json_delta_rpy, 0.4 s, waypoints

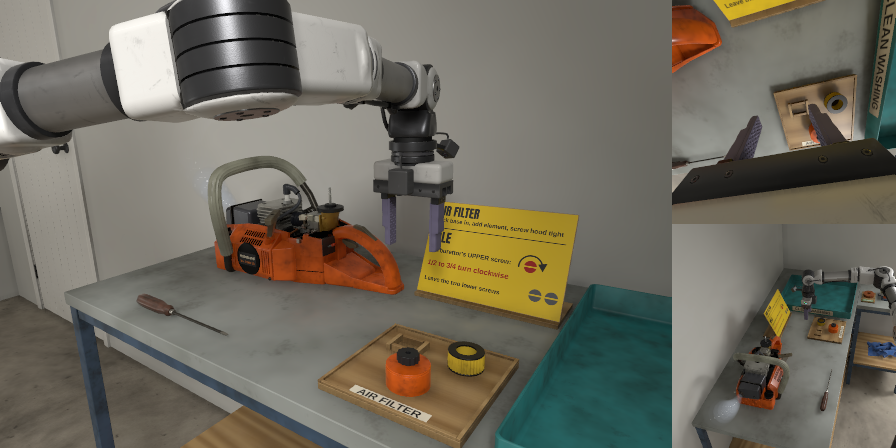R 795 -88 161, 0 0 -100, 39 -92 0, 66. Base. Camera 356 -638 364, 47 85 -24, 87 -49 -4

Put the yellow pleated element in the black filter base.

{"arm": {"position": {"x": -11.8, "y": -131.3, "z": -62.4}, "rotation": {"roll": -0.2, "pitch": 0.0, "yaw": 0.0}}, "base": {"forward": -0.2, "left": 0.0, "turn_left": 0.0}}
